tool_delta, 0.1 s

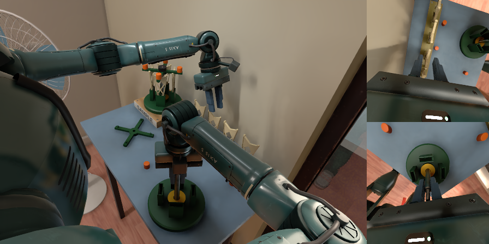R 6 502 367, 0 100 0, 100 0 10, 15. L 127 443 616, 22 93 -28, -79 0 -61, 26. Base. Camera 1430, 3 64 77, 100 -4 0

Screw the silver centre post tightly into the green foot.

R500500503500500507494 L500500500 B500500500
